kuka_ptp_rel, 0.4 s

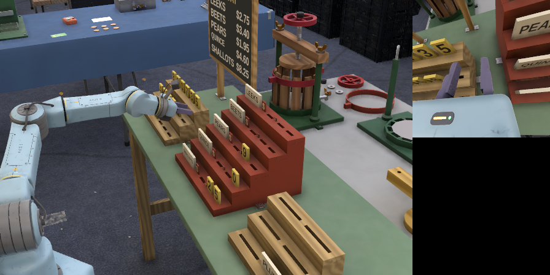R joints -43 79 -87 86 -89 -23 0, 776 -61 144, 71 -60 -37, -65 -76 -1, 39. Torso joints 433. Base. Camera -555 -861 893, 77 42 -48, 47 -88 -3

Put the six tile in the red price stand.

PTP_REL {A1 4.10, A2 7.50, A3 -9.43, A4 -19.99, A5 -13.85, A6 -13.48, A7 33.47}
